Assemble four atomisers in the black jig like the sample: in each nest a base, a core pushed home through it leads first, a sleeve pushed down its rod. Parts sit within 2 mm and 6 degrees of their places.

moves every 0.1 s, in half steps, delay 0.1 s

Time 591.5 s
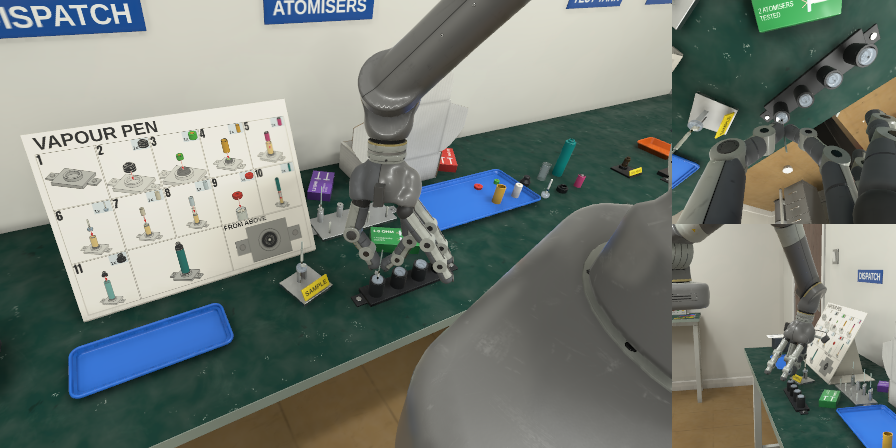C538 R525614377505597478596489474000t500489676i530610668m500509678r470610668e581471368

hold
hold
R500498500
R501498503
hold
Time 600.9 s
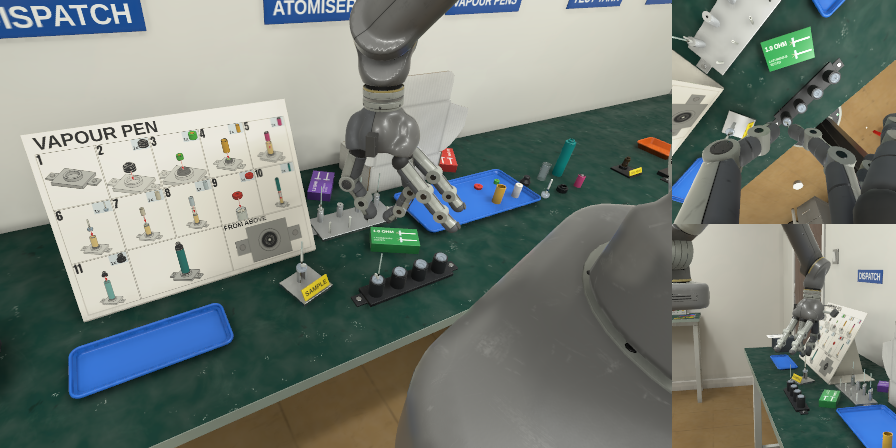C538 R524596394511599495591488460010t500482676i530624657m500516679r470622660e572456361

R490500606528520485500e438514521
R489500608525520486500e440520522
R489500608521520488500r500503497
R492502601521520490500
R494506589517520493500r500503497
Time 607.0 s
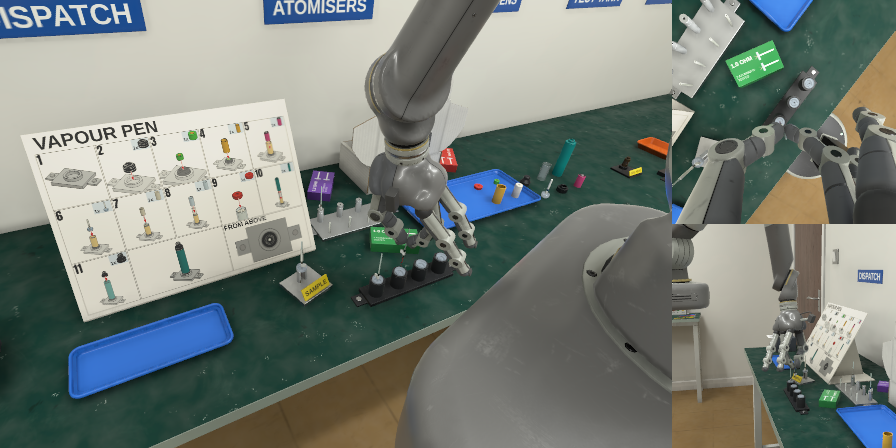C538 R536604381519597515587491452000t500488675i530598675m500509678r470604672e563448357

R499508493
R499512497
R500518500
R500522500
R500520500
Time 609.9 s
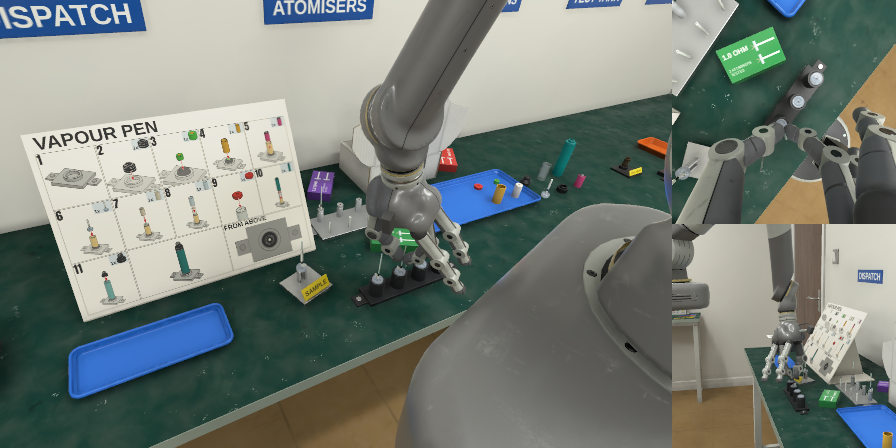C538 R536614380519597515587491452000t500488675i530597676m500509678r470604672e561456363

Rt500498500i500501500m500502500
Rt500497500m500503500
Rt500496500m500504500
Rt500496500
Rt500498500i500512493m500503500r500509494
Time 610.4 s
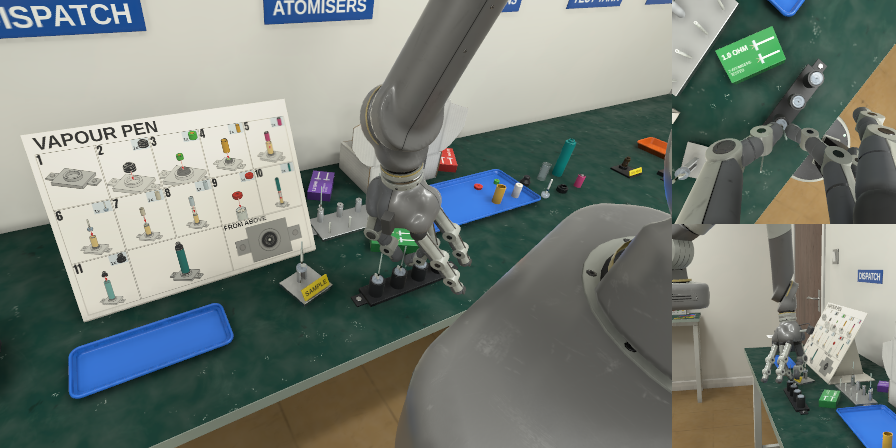C538 R536614380519597515587491452005t500485675i530598675m500513678r470604672e561456363

Rt500499500i500515491m500502500r500511492
Ri500515490r500511492
R501496498i500513491r500510492
R501476498t500499501i500512490r500511491e507480486
R499450502i500510492e512460468
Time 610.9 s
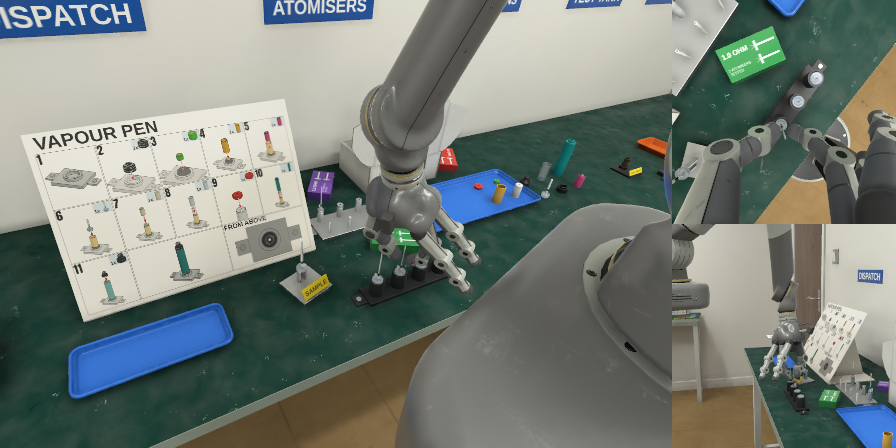C538 R536613380519597515587490452009t500483675i530617664m500515678r470617663e562454361

R500426513e512442450
R498418526500498500500i500505496e514440445
R498442535500486500500r500501499e519464462
R497472541500472500500e522490487
R498492553502466501500e525506504
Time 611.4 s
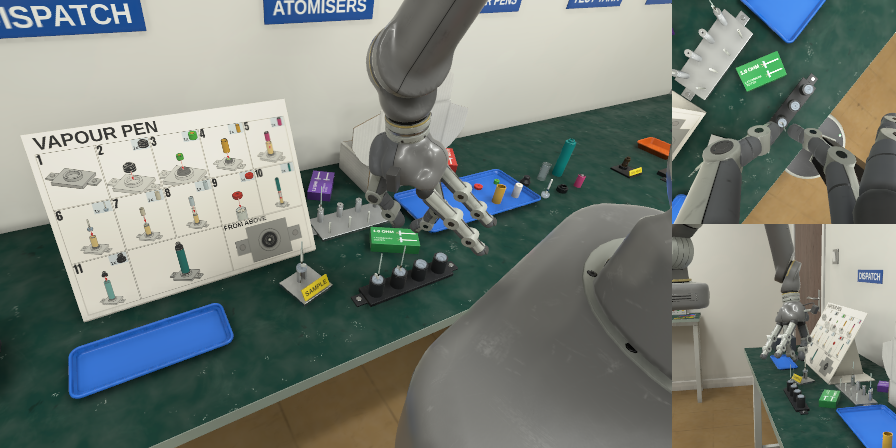C538 R535596386518597517590491458010t500482676i530624658m500515678r470624657e566443351

R497498564502464501500e526516511
R495500569503464499500e529522514
R496500572503464499500
R497500572504464502500
R497498572504462502500
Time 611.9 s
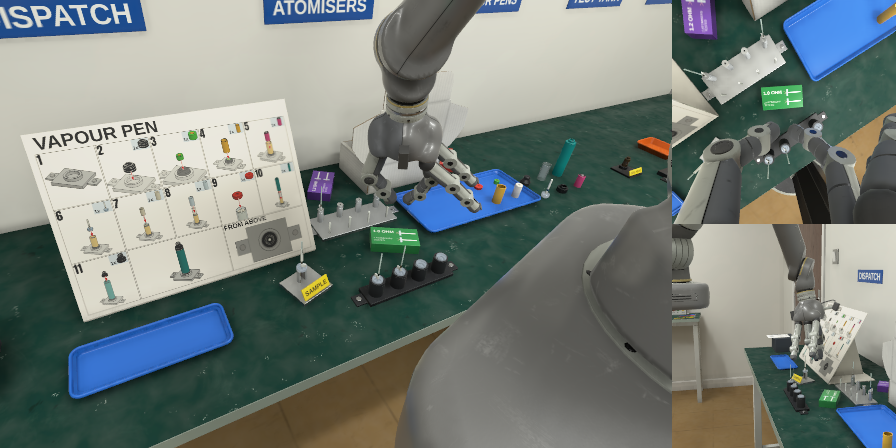C538 R534596402512597522599491488010t500482676i530625657m500515678r470624657e572448354

R497498570502462501500
R497500570502464501500
R497500572504464502500
R496500572504464502500
R498500571504464500500e540548518
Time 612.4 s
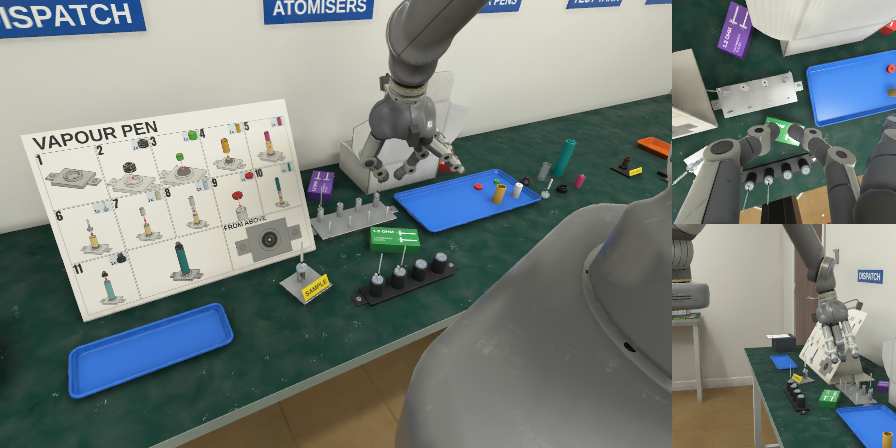C538 R533595424501596527596491526010t500482676i530625657m500515678r470624657e583459360

R497500568504464500500
R497502555502464501500
R497506541502466501500
R499518533502480501500
R498530530502494501500
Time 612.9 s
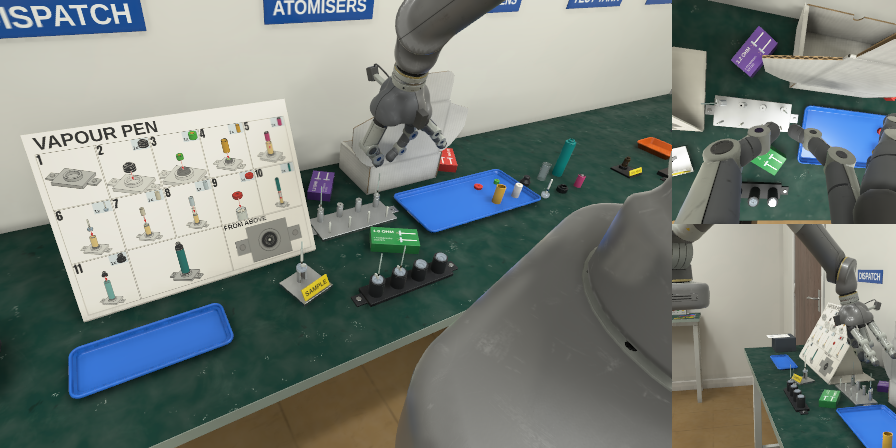C538 R532597439492596527583491555010t500482676i530625657m500515678r470624657e592472364

R496530521
R498522508
R500512500
R501506498
R500502500
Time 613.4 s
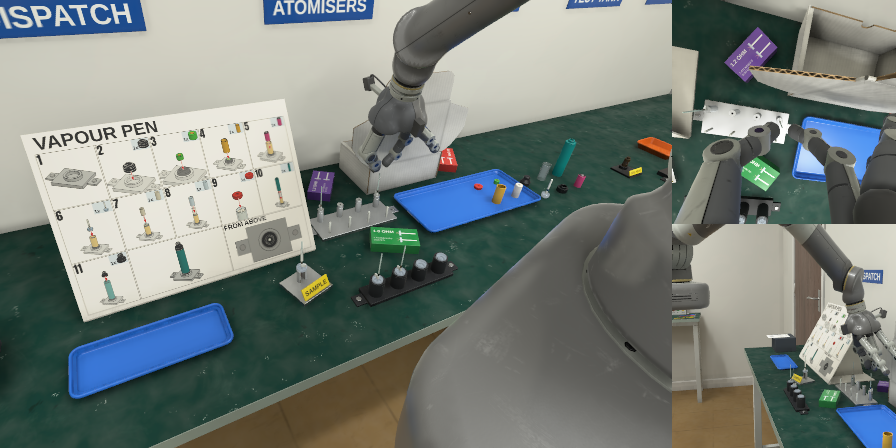C538 R531603443492596527582491556010t500482676i530625657m500515678r470624657e591476366

hold
hold
R501520498
R499542497
R498546499
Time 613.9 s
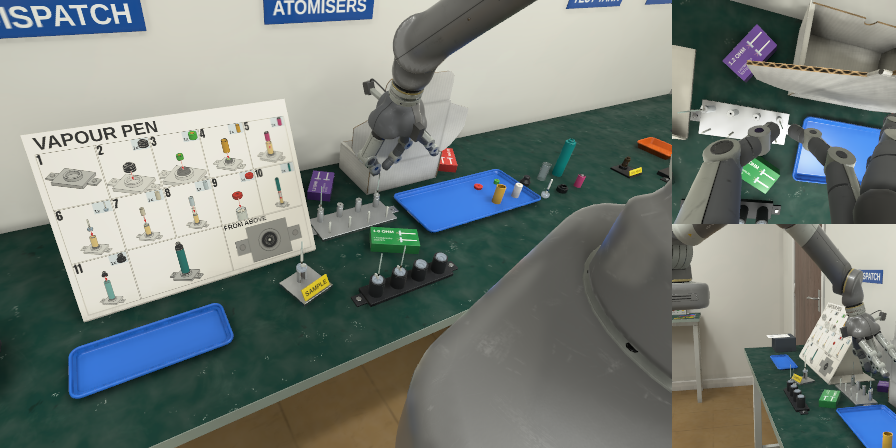C538 R532607442492596528582491556010t500482676i530625657m500515678r470624657e590479368

R500534500
R503518499
R500506500
hold
Rt500506500m500495500
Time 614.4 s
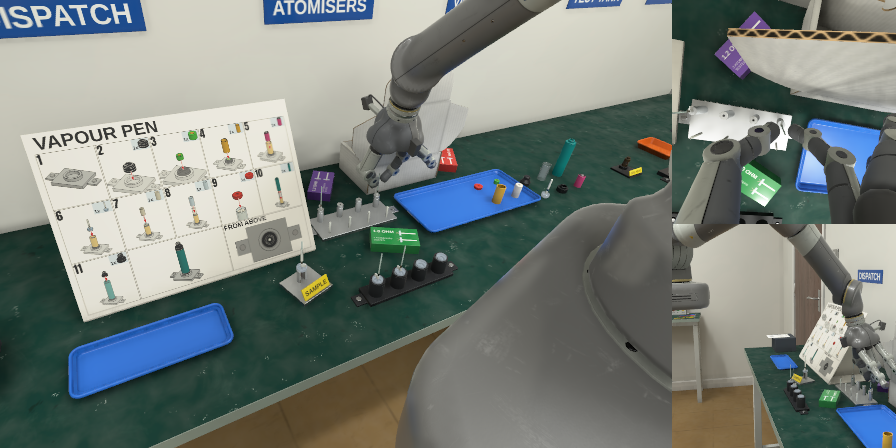C538 R532612443492596528582491556010t500482676i530625657m500515678r470624657e589482369

Rm500494500
R500500500t500506500
Rt500503499
Rt500504498i500498502m500495498r500497502
Ri500496504r500494505
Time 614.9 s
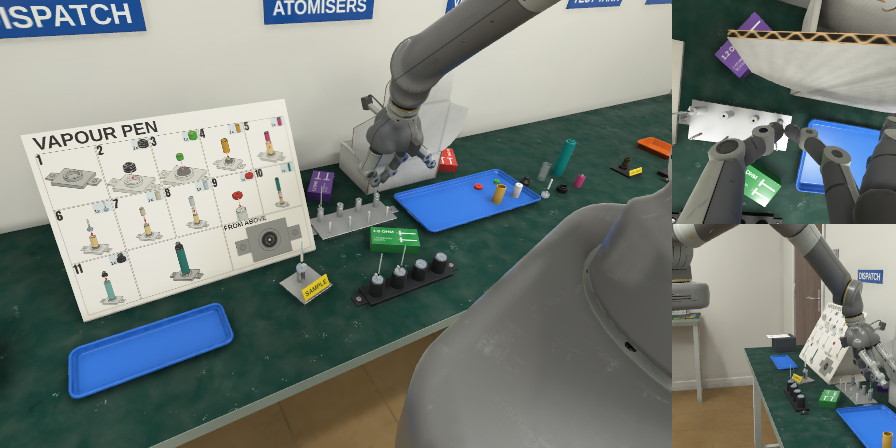C538 R532612443492596528582491556000t500488676i530625657m500511679r470624658e589482369

Ri500495504m500495498r500494505
Rt500503499i500496504r500495504
Ri500497503r500495504
Rt500504499i500495504m500493497r500495504
R500488500t500506498m500490496r500493505
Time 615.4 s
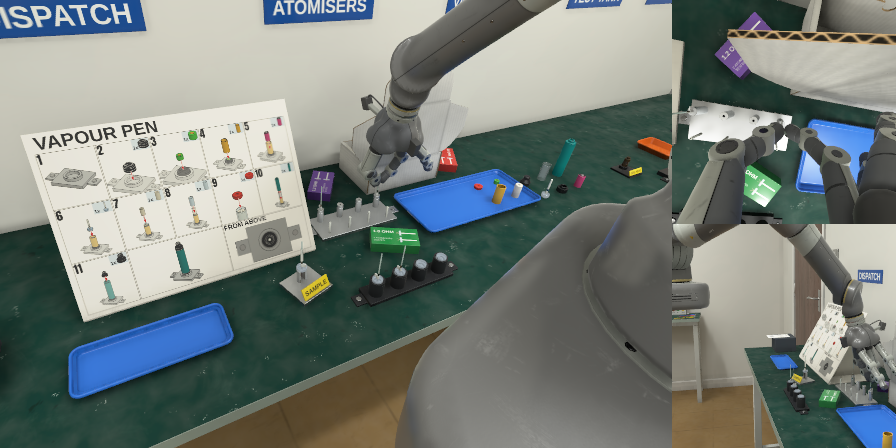C538 R532612443492596528582491556000t500488676i530618663m500510678r470616664e589482369

R501470498i500494504r500492505e509486491
R501450498i500497502r500492505e512472484
R504436493i500498501r500492505e513460478
R508434466500496500500r500492505
R517446435500492500500i500501499r500492505
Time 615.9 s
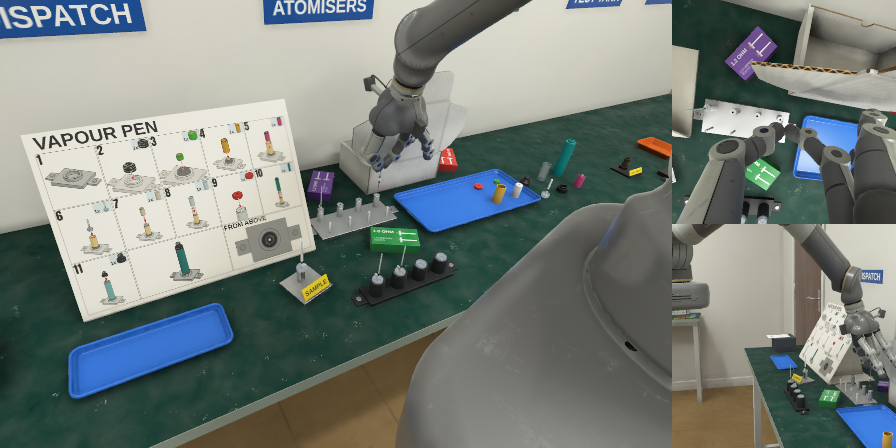C538 R532599439492596528582491557000t500489676i530605672m500509678r470604671e593472364

R524468411500492500500r500491504
R525490401500492500500
R525500396497490501500e528458453
R527502397497490501500e529464454
R529502396498490499500e526464453
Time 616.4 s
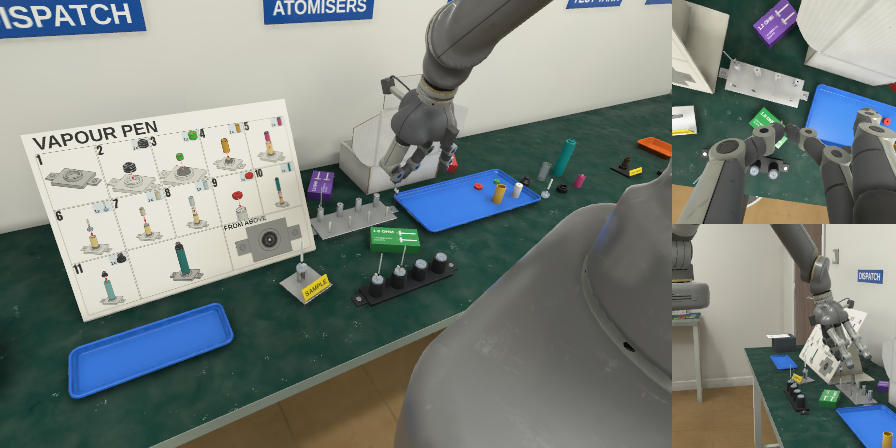C538 R539595413489595528577491563000t500489676i530603673m500509678r470595675e600457350

R527502395498490499500i500505497r500499501e521466453
R523504400497490501500e524472456
R523508409497490501500e528486462
R519522436
R509534464
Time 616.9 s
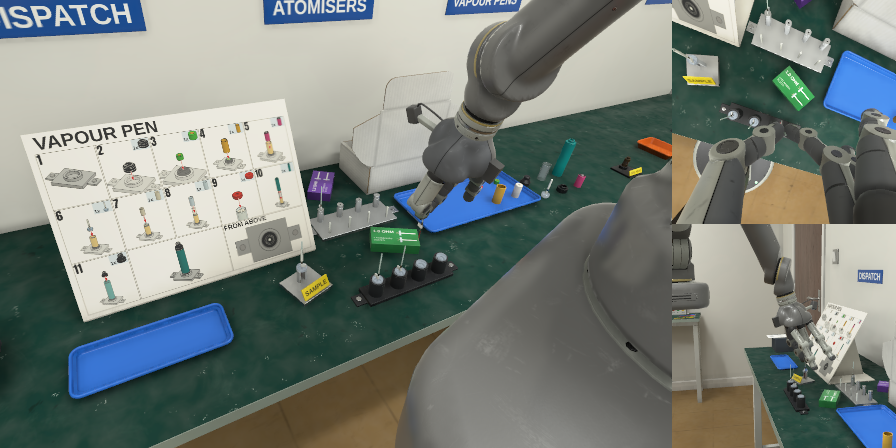C538 R546596389487596526571491570000t500489676i530607671m500509678r470595676e605451340

R503532486500500500500
R500522496
R501514498
R500508500
hold
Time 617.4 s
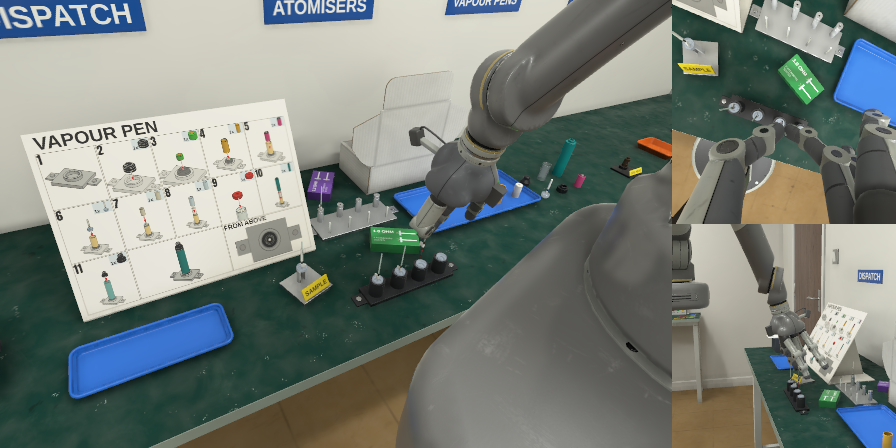C538 R546603386487596526571491570000t500489676i530608671m500509678r470594676e611458343

hold
hold
R504502497
R506506496
R504508496
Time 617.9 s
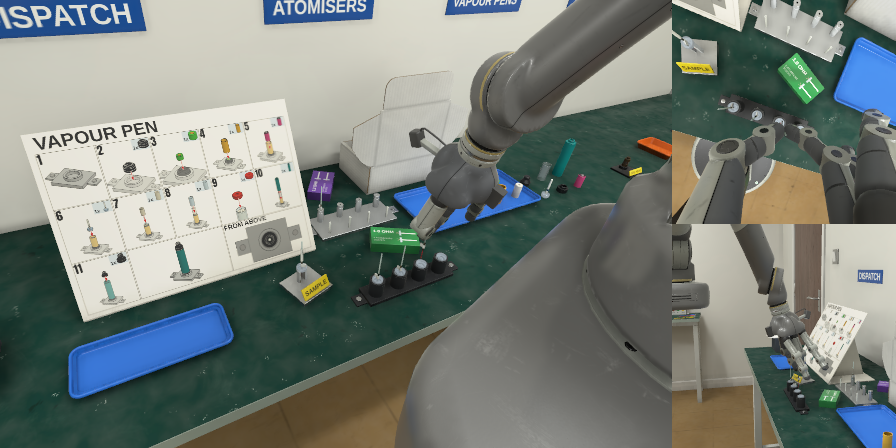C538 R547603386487596526571491570000t500489676i530608671m500509678r470594676e611459342

R501512498
R498518499e512524508
R500520500e513528509
R500518500e511524510
R500516500e507518508
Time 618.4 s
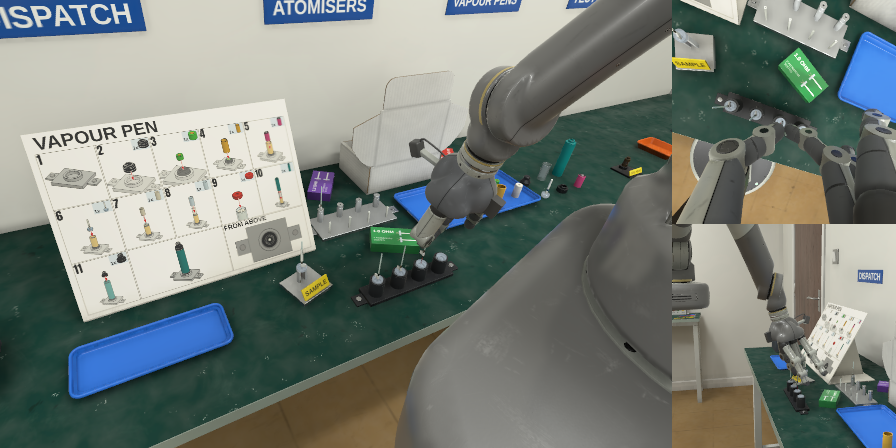C538 R547608386487596526571491570000t500489676i530608671m500509678r470594676e614465344

R500512500e504514506
R500506500e503508504
Re502504501
hold
hold
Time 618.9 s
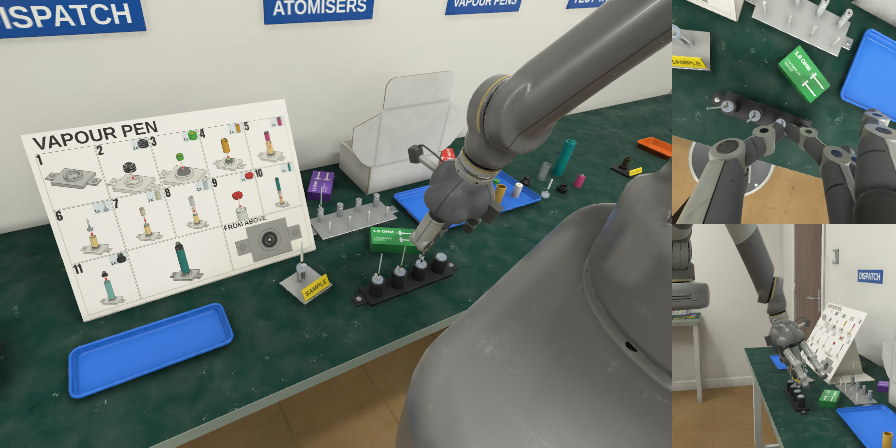C538 R547609386487596526571491570000t500489676i530608671m500509678r470594676e615467345

hold
R501500498
R501502498
R501506498
R500508500
hold
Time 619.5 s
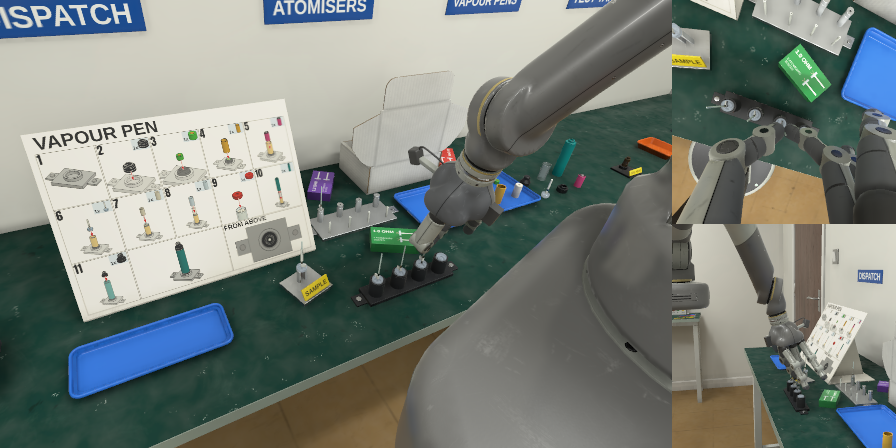C538 R547610385487596526571491570000t500489676i530608671m500509678r470594676e615467345

hold
R500500500
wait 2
R500502500
R498504499
R500506500
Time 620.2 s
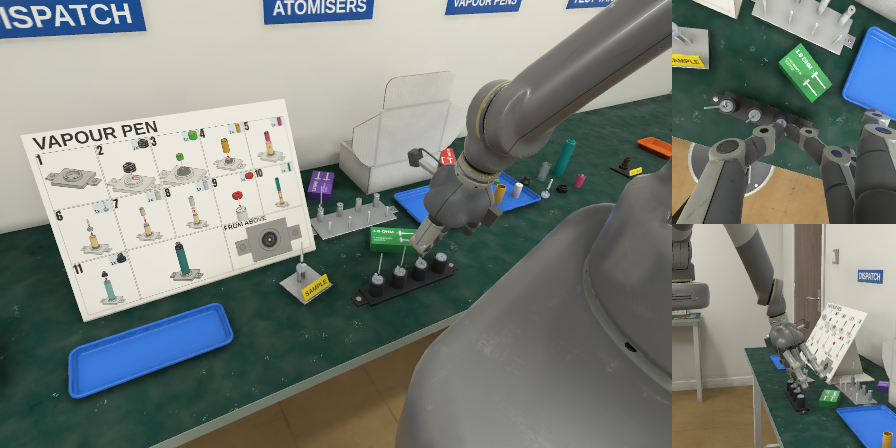C538 R547611385487596526571491570000t500489676i530608671m500509678r470594676e615469346

R500506500
hold
R500502500
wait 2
Rt500503499m500495498
Rt500500501m500499500
Rt500498500m500502500
Rt500497500m500503500
Rt500496499m500504499
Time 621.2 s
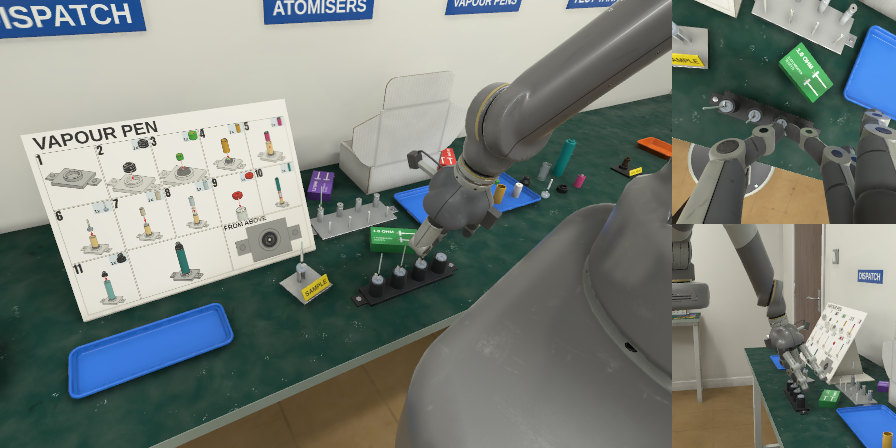C538 R547612385487596526571491570000t500487676i530608671m500511678r470594676e616470346

Rt500495500i500505497m500504500r500509496
Rt500496500i500511492r500519490
Rr500523486
R500486500i500506495r500519487
R500462500i500505495e484456483
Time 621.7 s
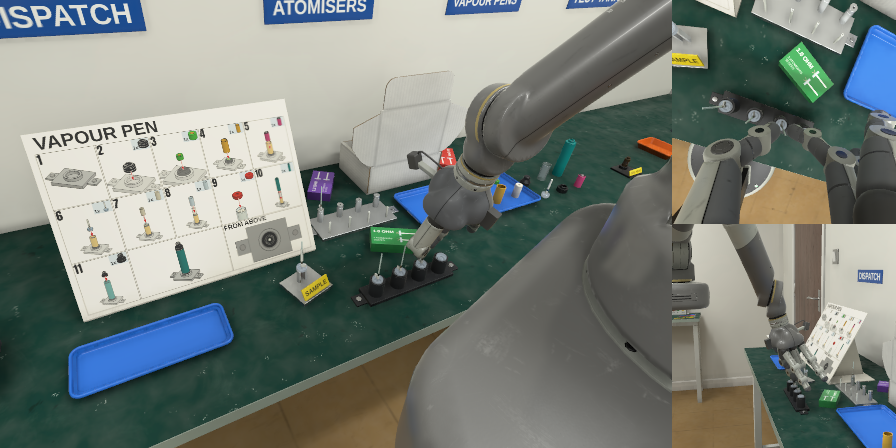C538 R547612386487596526571491570009t500483676i530615665m500515678r470610668e616470346

R491440500500498500500i500507494r500508493e472434475
R477426502502496501500i500508493e459420471
R460436509504488502500e453434481
R443466512504474502500r500502498e460470505
R431488517504466502500e464500527
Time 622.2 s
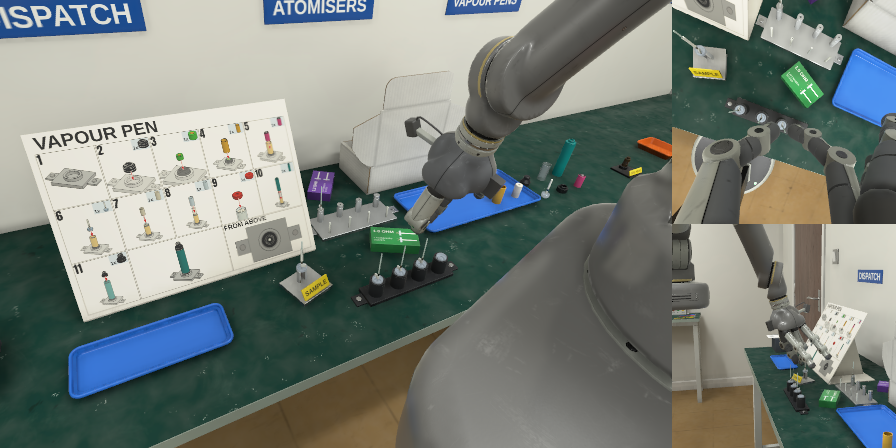C538 R541596387484595527566490574010t500482676i530624658m500515678r470624658e605452341

R423498524504464502500e465508539
R420500530504464502500e462512541
R425500534502464501500e461512539
R435500541502464501500
R442500549500466500500
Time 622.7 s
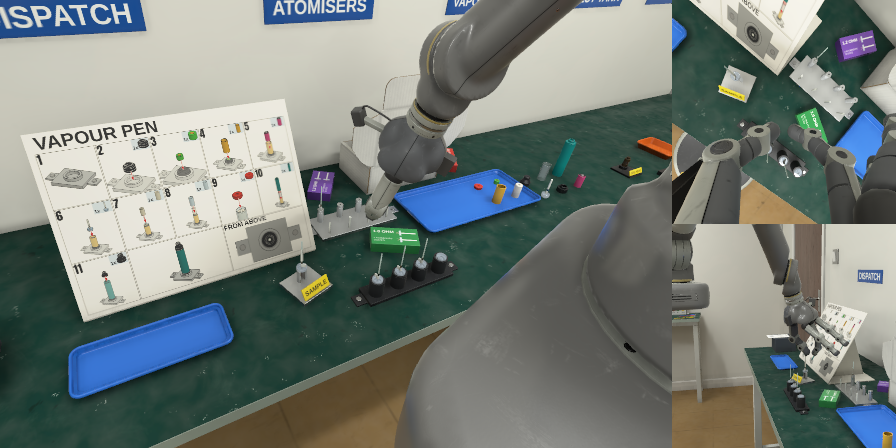C538 R520595394475594522537488592010t500482676i530624657m500515678r470624657e594456352

R446500554499466497500e497548538
R447498561498464495500
R455498569499464493500
R458498575498462490500
R464502573497462487500
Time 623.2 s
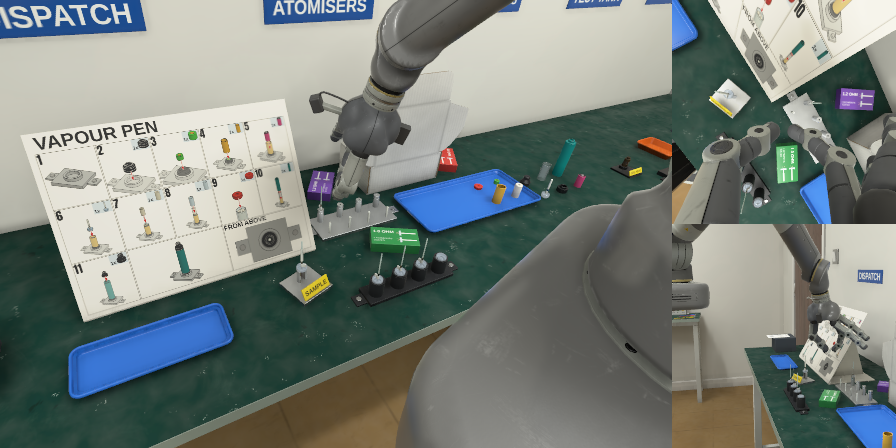C538 R506595411474596512504489599010t500482676i530624657m500515678r470624657e592473364

R472504566498464486500
R480510555501472485500
R484522541504484487500
R489528526504494488500
R496524513504500488500
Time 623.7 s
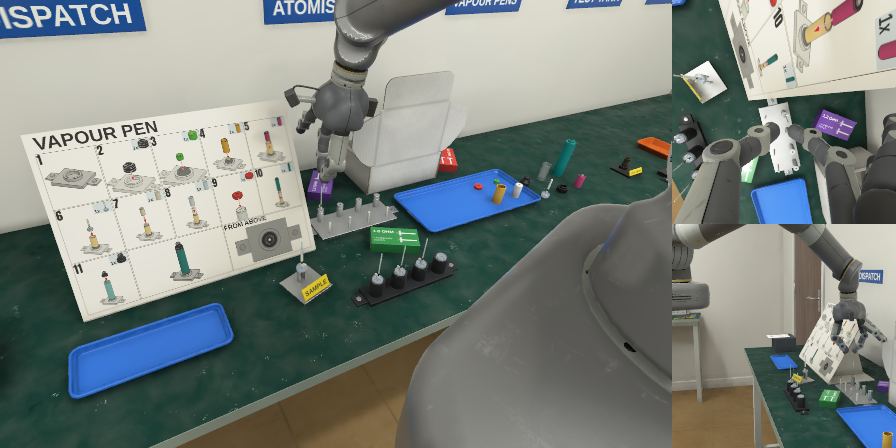C538 R500598425483598505478491597010t500482676i530624657m500515678r470624657e583483372

R499518506504502491500
R499510502504500493500
R500506500503500495500
hold
hold
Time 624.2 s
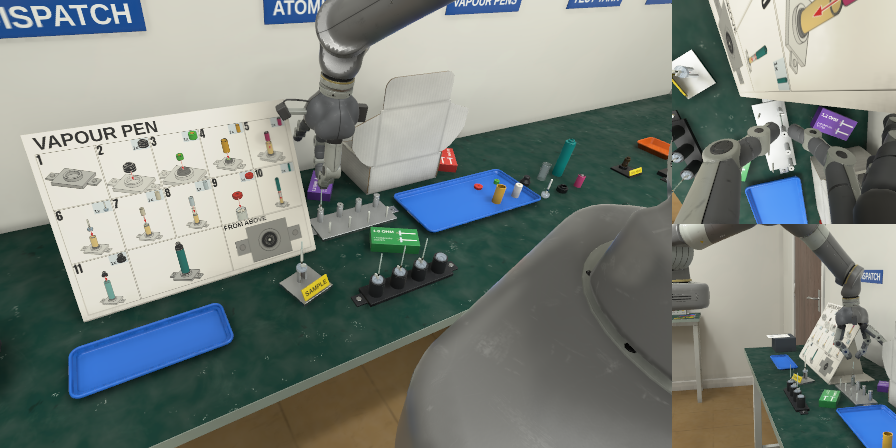C538 R499603427491599507477491597010t500482676i530624657m500515678r470624657e576484374

hold
R503516499
R503534499
R501550498
R500554500
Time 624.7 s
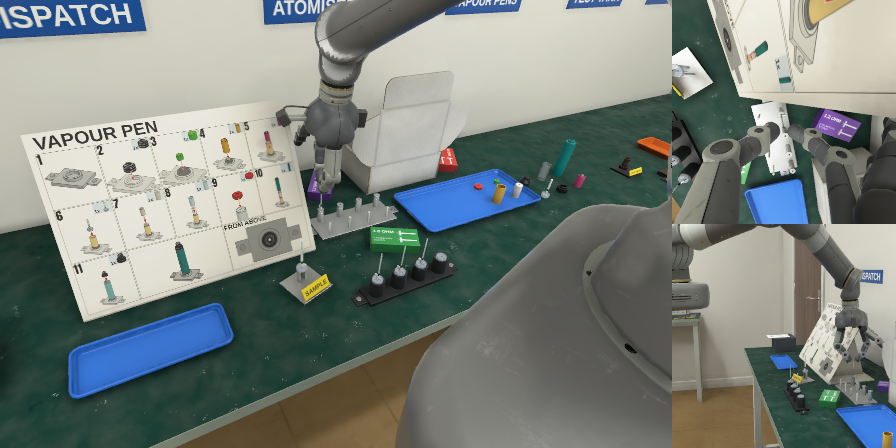C538 R500607427491599507477491597010t500482676i530624657m500515678r470624657e575486375

R500544500
R500530500
R498514499
R500504500
hold
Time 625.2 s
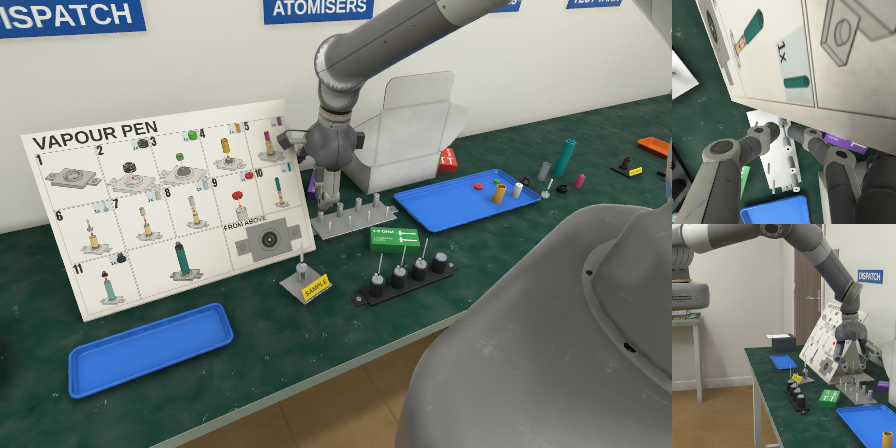C538 R499617427491599507477491597010t500482676i530624657m500515678r470624657e574492377

Rt500505500m500496500
Rm500495500
R500500500t500506500m500495500
Rt500506500m500494500
Rt500502499m500497499
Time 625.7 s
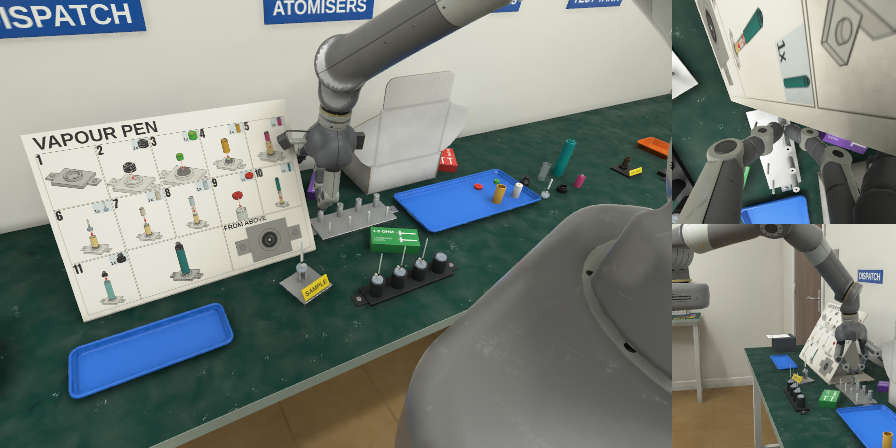C538 R500617427491599508477490597000t500487676i530624657m500511679r470624657e574492377

Rt500502499i500496504m500496498r500496504
Rt500504498i500494505m500494497r500494505
Ri500493506m500494498r500493506
Rt500504499
R500498500t500505499i500494504m500493498r500494504
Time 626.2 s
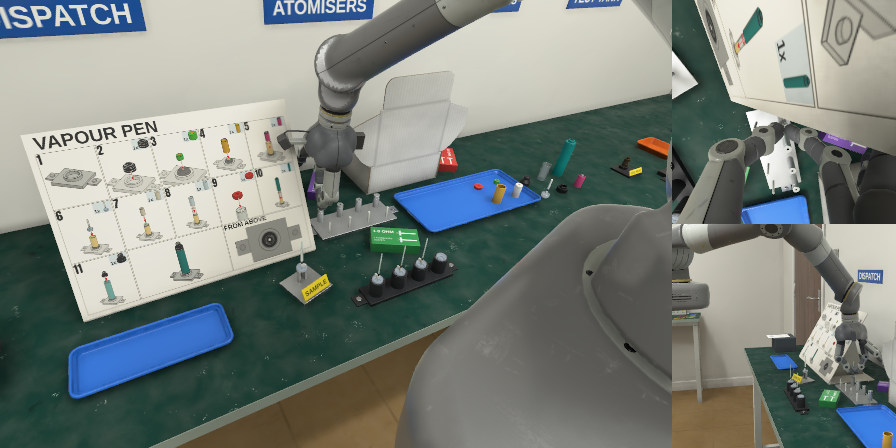C538 R500617427491599508477490597000t500488676i530619662m500510678r470619662e574492377

R500486500t500506498i500492505m500490496r500492505
R500470500i500492506r500492506
R501448498t500507497i500492505r500492505
R504434493i500492505m500490496r500492505
R516434468500506500500i500492505r500492505
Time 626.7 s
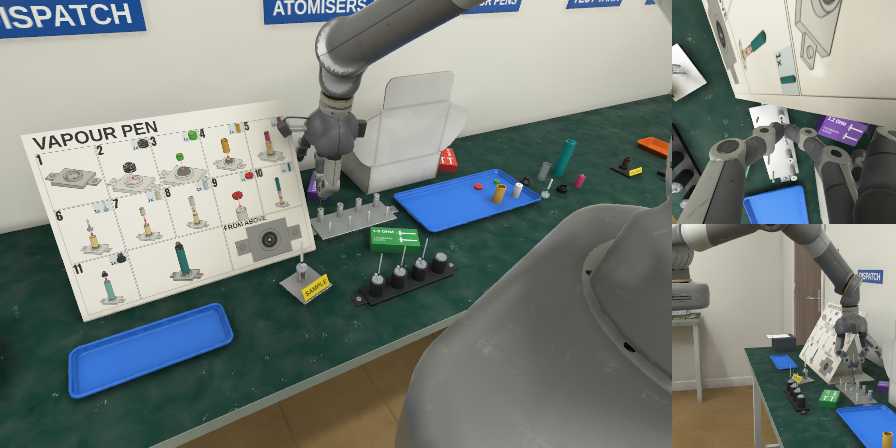C538 R500608427491599508477490597000t500489676i530608669m500509678r470608669e575488375

R532442440498512499500i500492505r500492505
R548466421498514499500i500492504r500492504
R559490413500518500500e543442459
R570502417498520499500
R579500423498520499500i500497501r500497501
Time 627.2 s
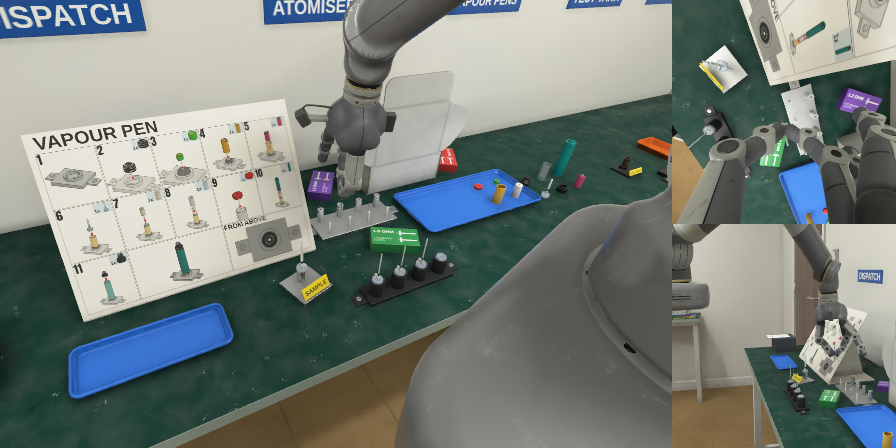C538 R514599406492599510492490599000t500489676i530597675m500509678r470597675e586467364

R587500432497520501500
R595500444497520501500t500505498i500501500m500491496r500501500
R603502459498520499500t500506498m500490496
R606502470498520499500i500501500r500501500e556478450
R604504480498520499500i500499500r500499500e558488451
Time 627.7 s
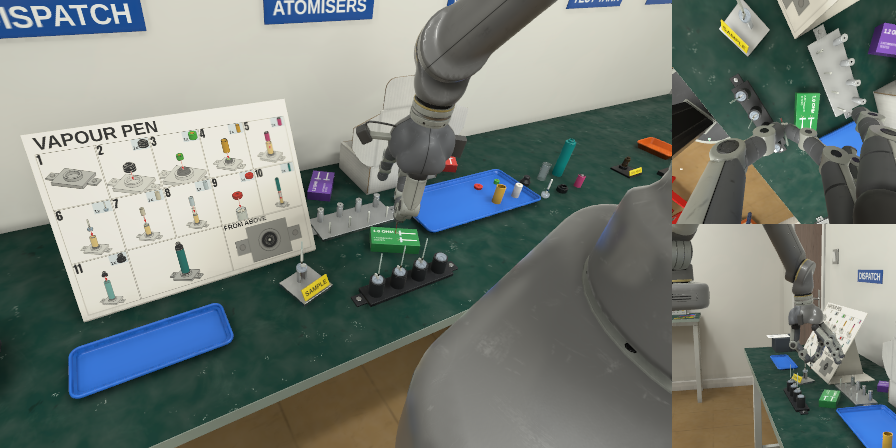C538 R540599393494599511511490599000t500489676i530597675m500509678r470597675e599456349

R597508490500518500500t500506497
R570522494500510500500
R539536497498504499500i500499500r500499500
R515534501t500504498i500501499m500492497r500501499
R504524502t500503499i500507497m500494498r500506497
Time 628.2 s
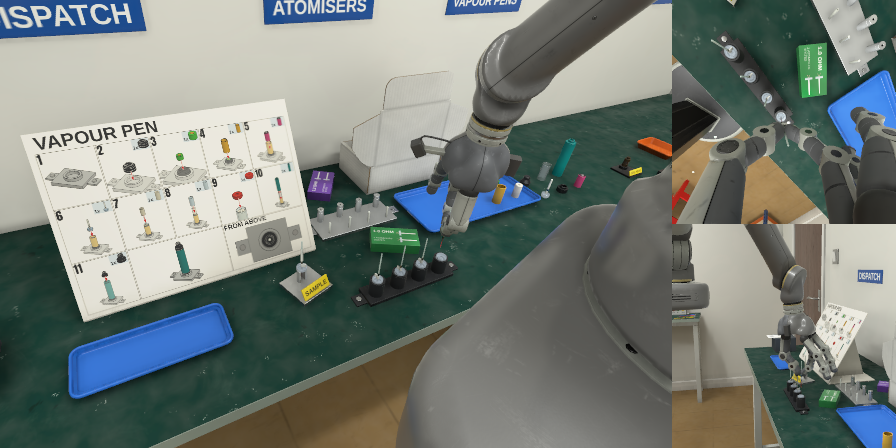C538 R557605391495599510520491598000t500489676i530595676m500509678r470595676e608459345

R500512500i500510495r500510495
R501506498i500511495r500511495
R500502500i500508496r500509496
hold
Ri500503498r500503498
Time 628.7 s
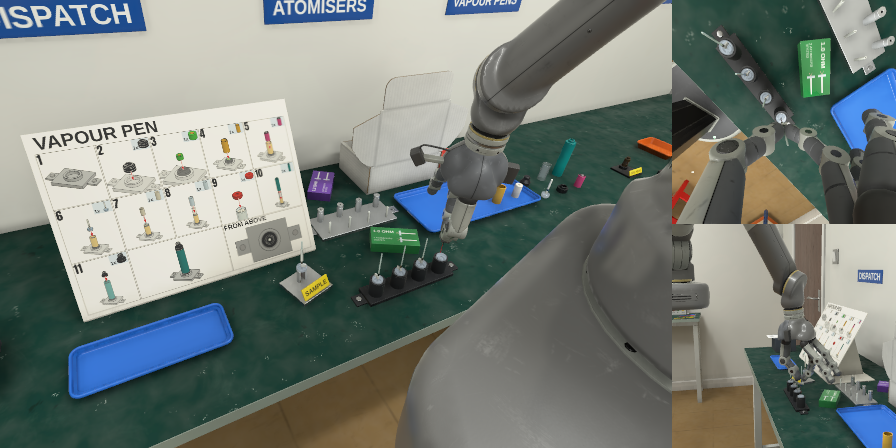C538 R557607391495599510520491598000t500488676i530609669m500510679r470609669e608460346

R500500500
hold
R504502500504500502500
R510504498505500503500
R508508497
R503512499
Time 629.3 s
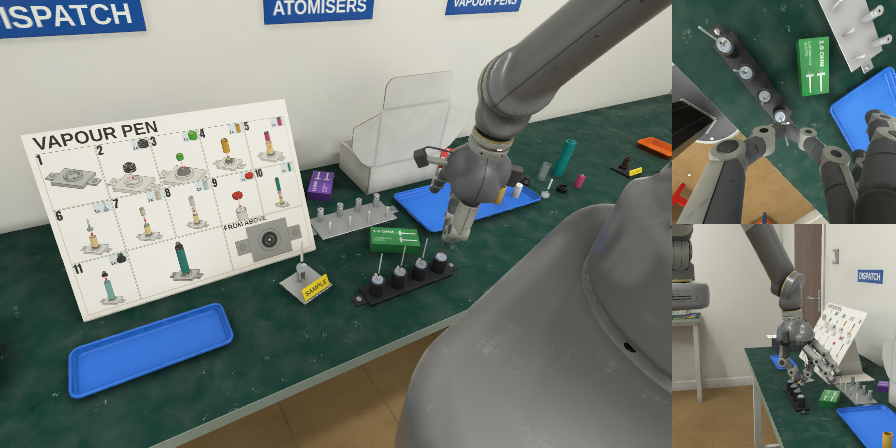C538 R558608391494599513520489597000t500488676i530610668m500510679r470610668e609460346

R500518500
R500522500
R500520500e506520510
R500516500
R500510500
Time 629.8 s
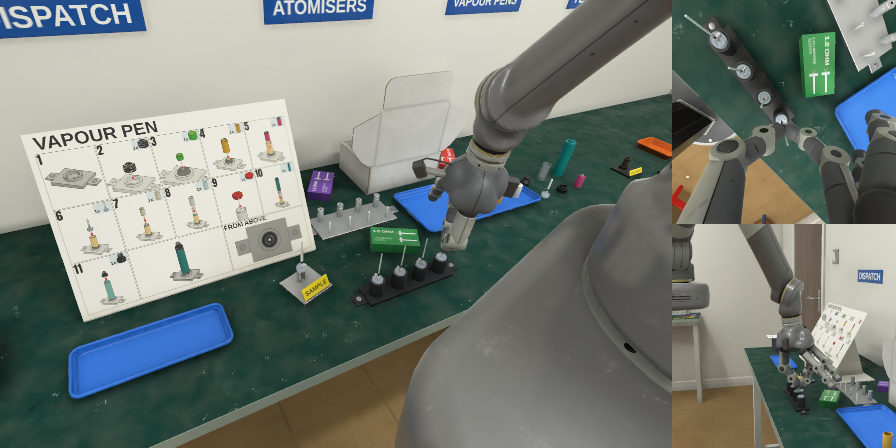C538 R558613391494599512520489597000t500488676i530610668m500510679r470610668e610465348

R500506500
hold
hold
R500500500
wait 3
R498502499
R498506499
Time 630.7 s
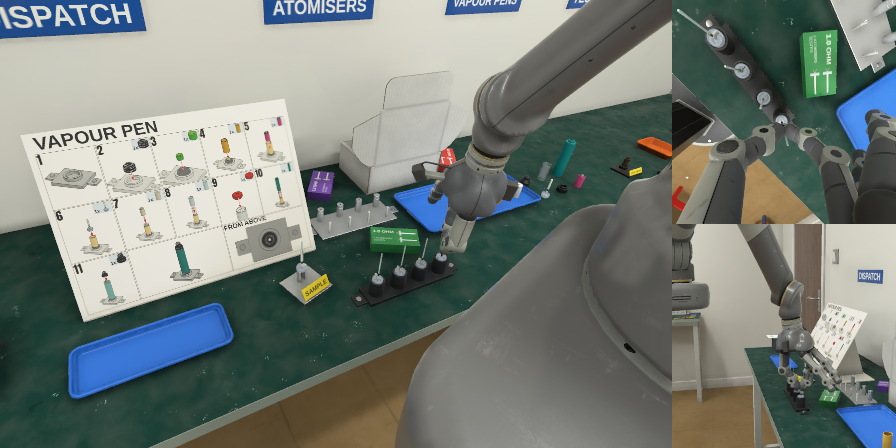C538 R558614391494599513520489597000t500488676i530610668m500510679r470610668e610465349

R500508500
hold
hold
hold
R500496500t500504498i500498501m500492496r500498501
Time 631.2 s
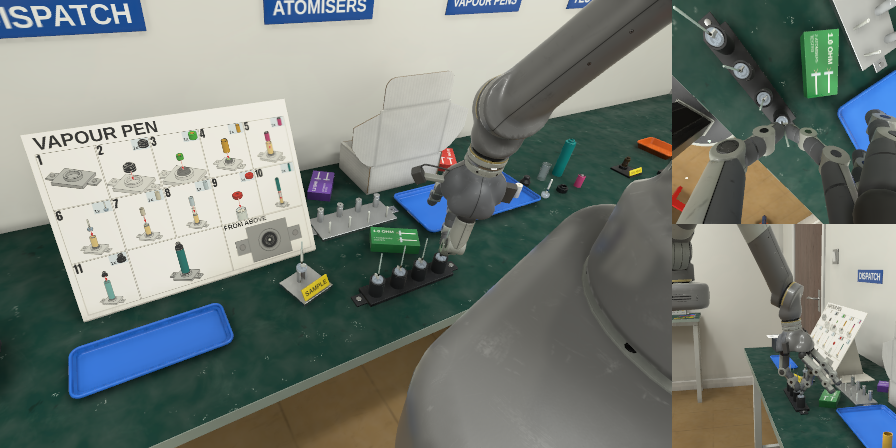C538 R558615391494599513520489597000t500489676i530610668m500509679r470610668e610466349

R500492500t500505498i500496502m500491496r500496503
Ri500495503m500492496r500494503
Rt500503499i500498501m500494498r500497501
Ri500501499r500501499
Ri500503498r500504498
Ri500504498r500504498
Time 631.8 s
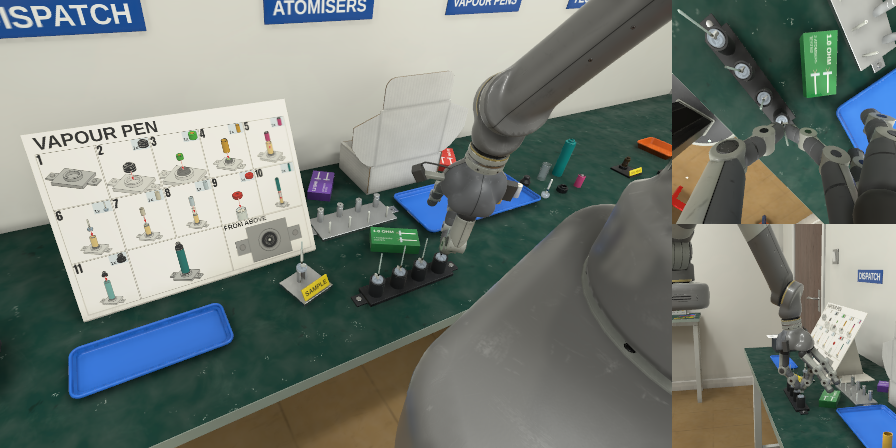C538 R558614391494599513520489597000t500488676i530607670m500509679r470607670e609465349

R500504500
R500508500
hold
Rr500501499
hold
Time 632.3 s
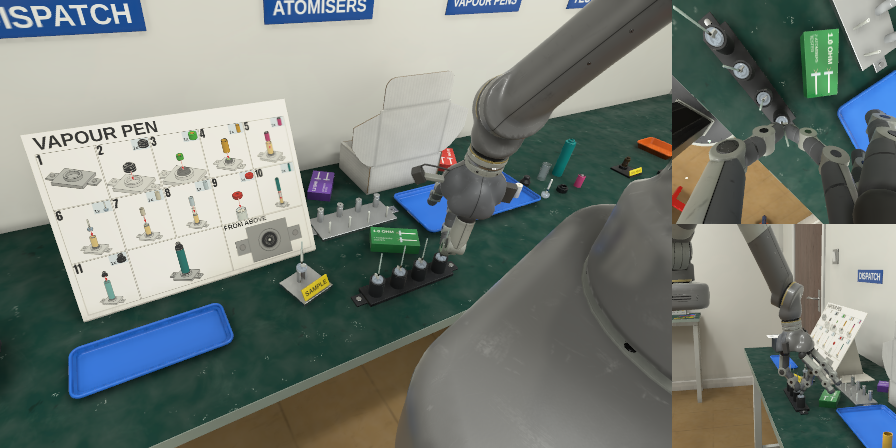C538 R558615391494599513520489597000t500488676i530610668m500509679r470609669e609466349

hold
R500504500
R498506499
R497508501
R497506501t500503499
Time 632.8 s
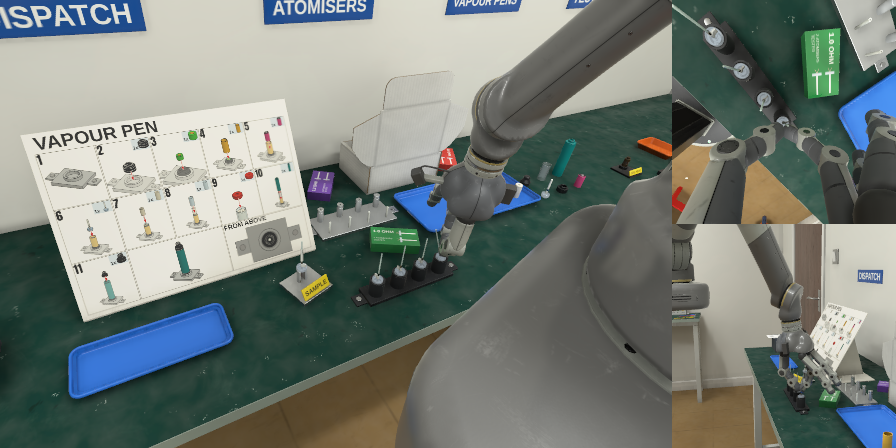C538 R558616391494599513520489597000t500489676i530610668m500507678r470610668e609467350

R500502500t500504499
Rt500503499
hold
hold
Rt500502499i500501499r500501500
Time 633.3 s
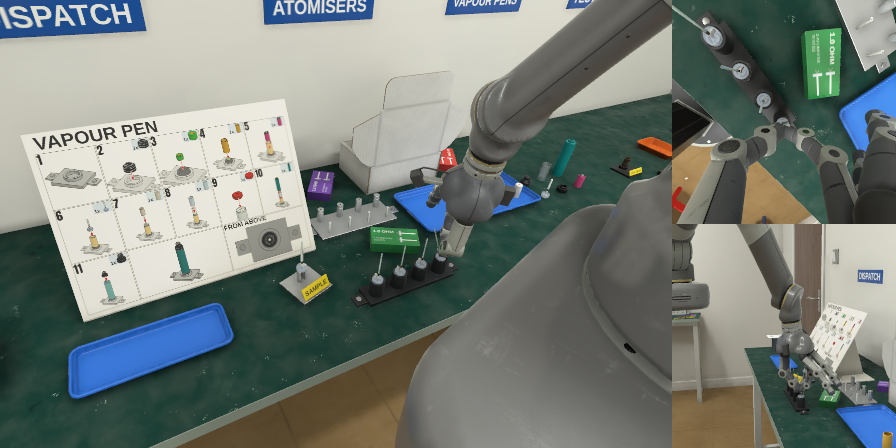C538 R558616391494599513520489597000t500491676i530610668m500506677r470610668e609467350

Rt500499500i500505496m500501500r500505497
Rt500494500i500511492m500507500r500511493
Rt500491500i500513490m500510500r500513490
Rt500492500i500510492m500509500
hold
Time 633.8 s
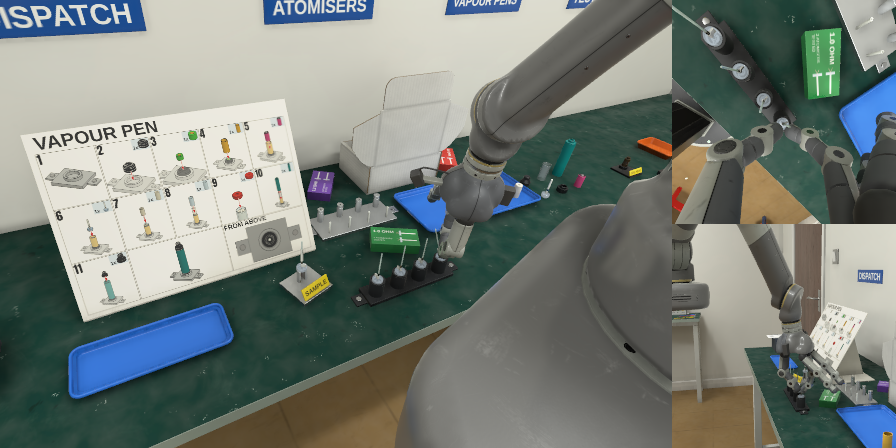C538 R558616391494599513520489597004t500485676i530621660m500513677r470621660e609467350

hold
Ri500501499r500501499
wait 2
R496500500499500493500
R490498502496500485500
R487496503496500480500e451492531
